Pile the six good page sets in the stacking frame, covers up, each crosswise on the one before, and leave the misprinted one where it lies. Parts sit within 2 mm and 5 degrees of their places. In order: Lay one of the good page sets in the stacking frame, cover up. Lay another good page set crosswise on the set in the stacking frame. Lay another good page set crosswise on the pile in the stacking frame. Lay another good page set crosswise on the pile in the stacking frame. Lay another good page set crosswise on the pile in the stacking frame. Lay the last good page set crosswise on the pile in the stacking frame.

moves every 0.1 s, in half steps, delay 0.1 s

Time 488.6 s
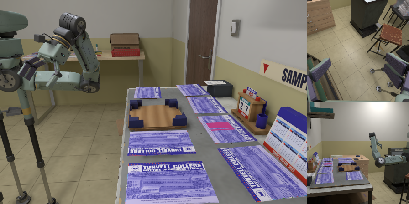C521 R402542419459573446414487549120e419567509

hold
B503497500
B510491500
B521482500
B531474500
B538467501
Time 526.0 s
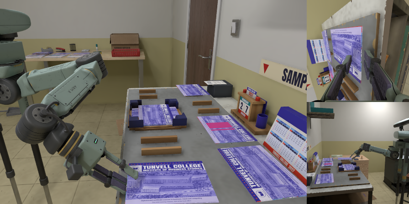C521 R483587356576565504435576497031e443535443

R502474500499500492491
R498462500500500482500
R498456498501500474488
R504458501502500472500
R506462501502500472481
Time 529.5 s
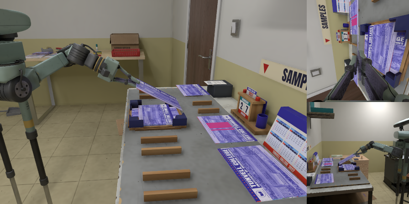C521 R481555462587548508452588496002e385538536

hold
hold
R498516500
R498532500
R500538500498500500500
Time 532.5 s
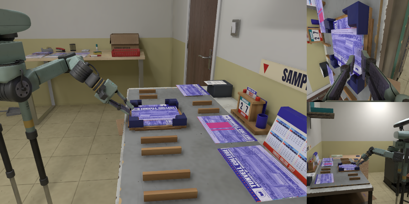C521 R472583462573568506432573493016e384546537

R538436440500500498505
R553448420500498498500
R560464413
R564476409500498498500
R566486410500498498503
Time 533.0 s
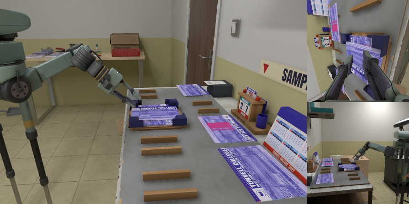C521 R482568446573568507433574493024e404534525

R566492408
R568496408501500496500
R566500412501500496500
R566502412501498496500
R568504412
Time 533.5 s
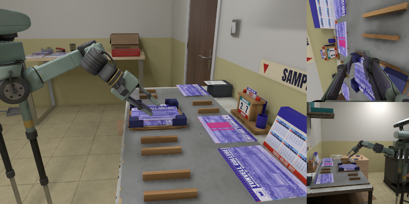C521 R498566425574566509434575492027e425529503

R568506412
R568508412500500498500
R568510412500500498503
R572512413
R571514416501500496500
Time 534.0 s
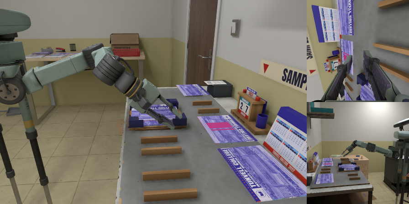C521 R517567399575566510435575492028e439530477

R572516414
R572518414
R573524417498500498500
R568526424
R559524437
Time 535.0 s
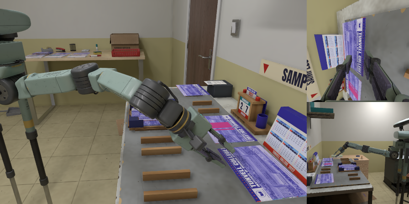C521 R544575366576565511436576491030e442542430

hold
hold
R510520501
R520538503
R530550504
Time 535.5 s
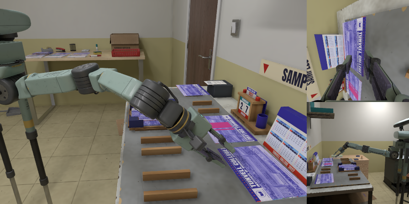C521 R545575366576564510436577491030e442543430

R531544506
R531536506
R530528504
R528518504
R522506501500500498497
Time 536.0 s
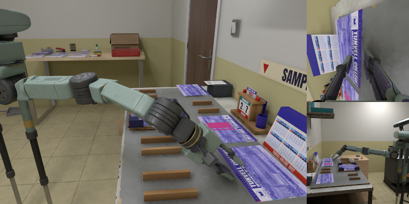C521 R553587367576565510436576491030e441550423

R512492500501500496500
R502480500501500490493
R498470502502500482500
R500470502505500476489
R502472500506500472500
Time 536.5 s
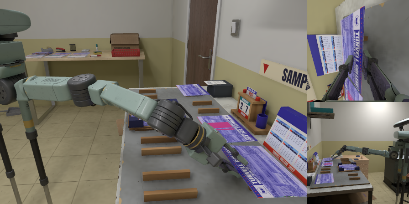C521 R556584368580559511442581492022e441550423

R504476499504500472481
R504482501503500476500
R506486501502500484500
R504492499501500492500
hold
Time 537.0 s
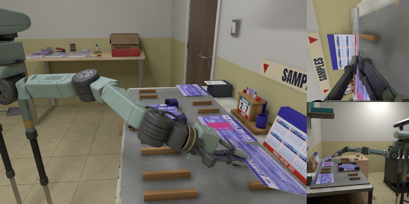C521 R557579368591540513460592495002e443548429

hold
hold
R495478507
R488454519
R470440543500502502500
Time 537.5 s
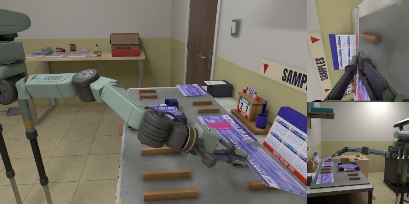C521 R556577368591539513461592495002e443547429

R456444563
R445456580499502504500e502452621
R441470585
R438480587499500504500
R436486589499500506500
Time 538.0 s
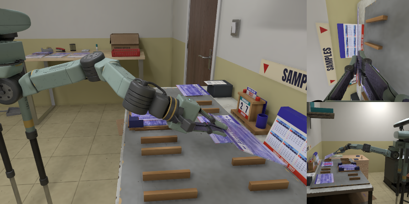C521 R545564384591541511459591495002e443535455

R436492587499500506500
R436494591499500506500
R438496589
R438498589499500504500e459498600
R436500591501500504500e459518602
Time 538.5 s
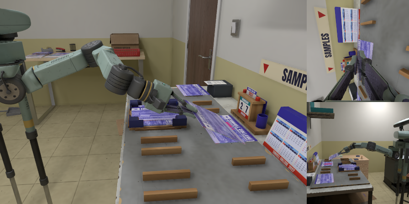C521 R528562406589544510456590495002e436527482

R436498591499500504500
R438498589499500504500
R436500591499502504500
R436500589
R436502591499500504500
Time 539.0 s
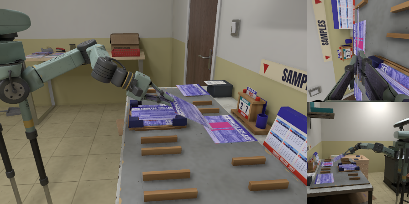C521 R511561429588547508453588495002e421528507

R436500589
R438502587
R438504587500500502500
R441504583
R448504572
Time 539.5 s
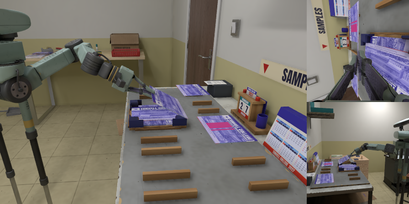C521 R496562450587548508452588495002e398529527

R463502552
R482502528
hold
hold
hold
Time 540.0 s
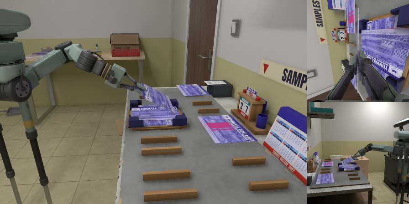C521 R486562464587549508451587495002e383532535

R500516500
R500532500
R500534500
R502526500
R502520500
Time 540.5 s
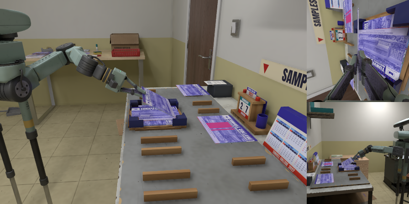C521 R487567464587549508451587495002e384535535

R502516498500500502510
R500510498
R500504500500500500500
hold
R498504500500500502500
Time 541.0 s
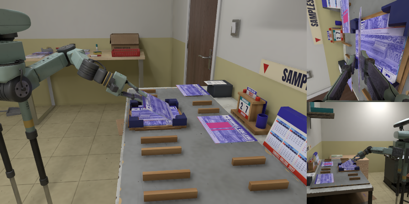C521 R487571464586550508451587495015e385537535

R490520499501500510500
R482538498499500520500
R480548497496500528500
R484548500496500528500
R490538501499500522500
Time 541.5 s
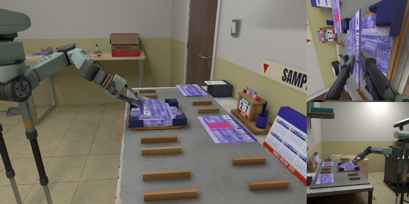C521 R484578463580560507440580495016e386536535

R492526499500500516500
R492510499
R490502501
R486498500e490492501
R486496498e490490501
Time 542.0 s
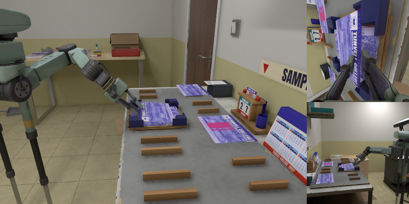C521 R481583463572569507431572494016e387535534

R490498499
hold
R500500500
hold
R500496500500500500503
R501476506
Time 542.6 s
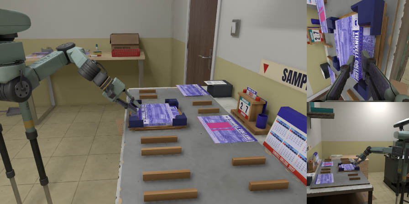C521 R479583463572569507431573494016e386534534

R504454517500500500507
R517444542
R531446569500500498503
R545458587
R551474591499498496500
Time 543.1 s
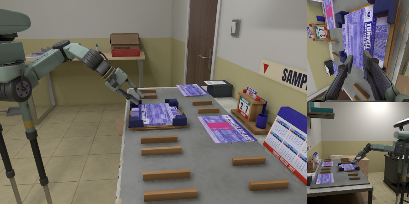C521 R483573471572569507432573494025e379531535

R552486595
R552494595501498496500
R554498596
R554500594501498496503
R554504594
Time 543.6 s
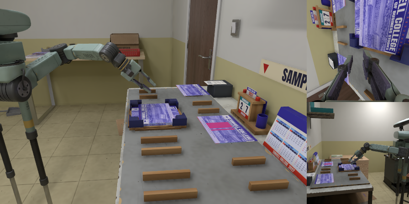C521 R497569496574567508433574493025e374536538

R556504596501498496504
R557506592
R556508594
R557512592
R559514590502498496500
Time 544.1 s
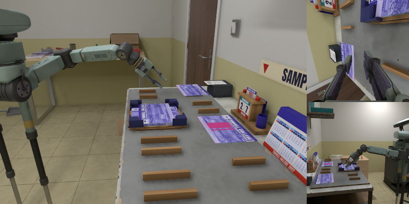C521 R511570521575566508435575492029e379542538

R561518589
R558518582
R548516567
R536514547
R519508523
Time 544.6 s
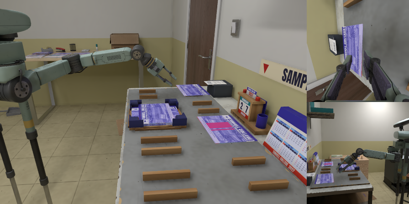C521 R525574541576565509436576492029e390548535

hold
R500498500
hold
R502502500
R510518501
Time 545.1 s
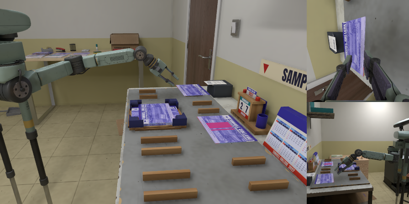C521 R528575546576564509436577492029e392550535

R520534503
R530544502
R532544502
R532540504
R530530504
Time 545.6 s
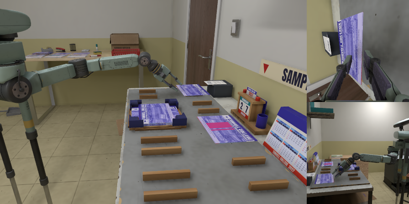C521 R534584547576564509436576493029e398554532

R526518501
R522506503
R512490502501500496500
R502480500501500490493
R498472500502500482500
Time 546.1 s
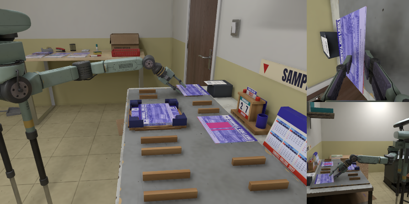C521 R540587547576564509437577492029e404556529

R498472502503500476485
R502474500504500472500
R504476501502500472482
R504482501501500476500
R506486501502500482500
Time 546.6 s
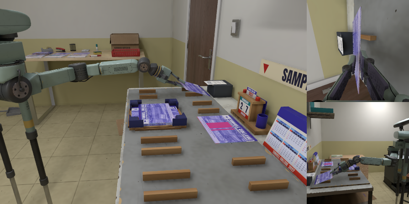C521 R540580547588547511454588494010e396559533

R504492501
hold
R500498500500500498500
hold
hold
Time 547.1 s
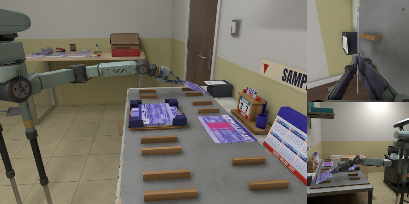C521 R541578547591539511461592495002e395562534

R490474497500502500500
R477448489500504500500
R463422473500510502500
R454416454500518502500
R448422433502526502500
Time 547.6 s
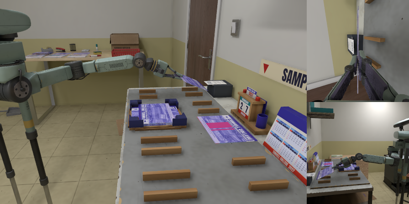C521 R535566543592539507461592497002e391557536

R446440418502534502500
R443458408501538504500
R442474406501540504500
R438484401501542504500
R436492403501544504500
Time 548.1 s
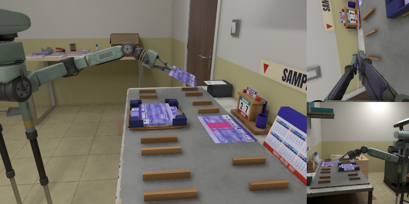C521 R520554522588542480459591511002e380553539

R433498407501544504500
R431504410499542504500
R431508412499542504500
R436508421501542504500
R439510426502544502500
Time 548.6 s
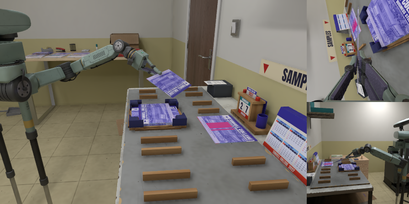C521 R505554501576545454462589525002e375561541

R446510433500542502500
R453512440499542504500
R463510447501542504500
R473510456502542502500
R483512463502542502500
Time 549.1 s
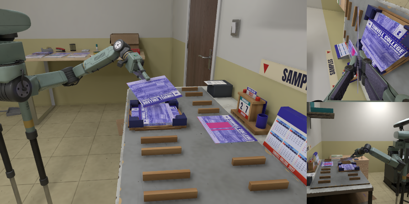C521 R490557483550548428473588540002e379568539

R497514473500542502500
R512516483500540502500
R531518496502540502500
R544516504502538500500
R547514508500532500500
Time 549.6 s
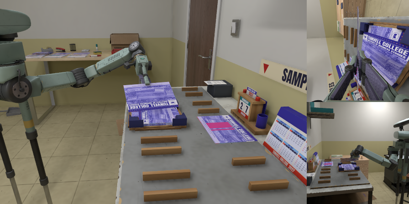C521 R492560479523549416487587547002e396568533

R543512510500522500500
R527506508502510500500
hold
hold
R500500500500500500500
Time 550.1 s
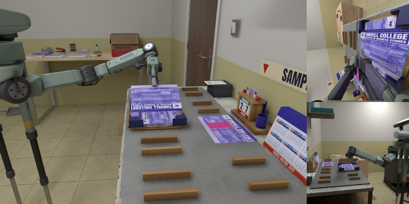C521 R500562480508550414495587549002e411563524

hold
hold
R500518500
R500534500
R502536498e494516503
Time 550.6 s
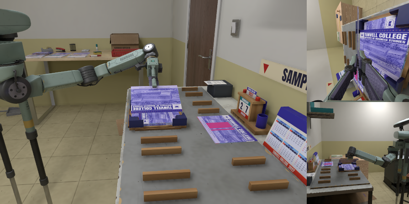C521 R500565480507550414495587550002e411563524

R500522498
R500514498
R500514500500500500510
R500510498
R500504500
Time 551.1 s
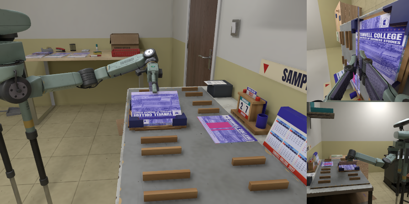C521 R500570480507549413495587549007e410566524

R500500500
R500504502502500500500
R499520508510500501500
R498538518520500501500
R497548520528500502500
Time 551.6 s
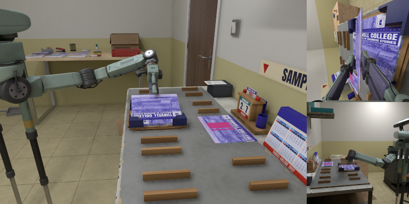C521 R500573481507553416495585553016e410567524

R498548518528500502500
R500538512522500503500
R501524508516500502500
R499510508
R499502510
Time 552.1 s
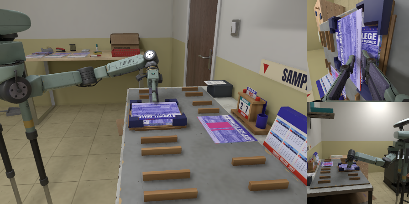C521 R500583484506569428494573568016e409564525

R498500514
R498496514
R499496510
hold
hold
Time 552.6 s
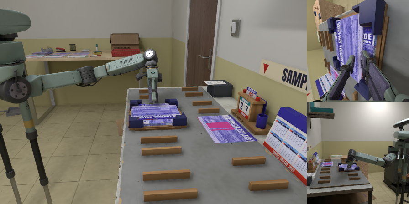C521 R500582487506569428494573569016e409563525

hold
R499482504500500500507
R497462508500500500520
R495444509498500500500
R493440511496500499528
R490444513496500499500
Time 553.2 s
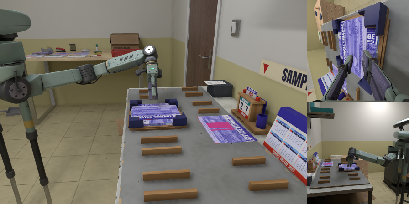C521 R499577488506569428494573568024e409560525

R488448513496500499525
R486454512494500499500
R484458512494500499520e489480507
R484462512494500499500
R484464512492500499515
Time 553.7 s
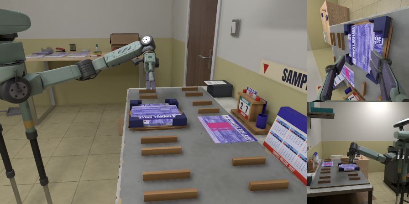C521 R496562492507565424494576565065e408554526

R487474510
R491482507496502501500
R494490503
R498498502498500500500
R500500500
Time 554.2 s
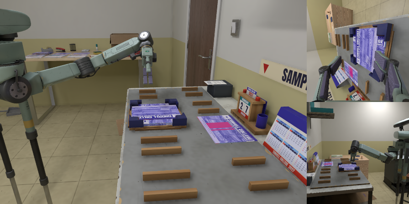C521 R493556494506562422495579562080e407552527

hold
hold
hold
hold
hold
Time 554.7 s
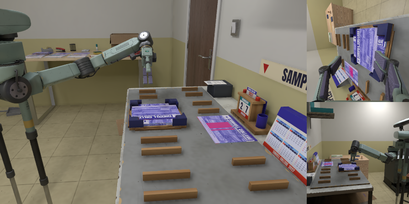C521 R493556494507561421495579561080e407553527

hold
hold
hold
hold
hold
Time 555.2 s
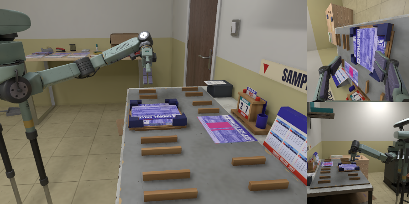C521 R493556494507561421495579561080e407553527

done
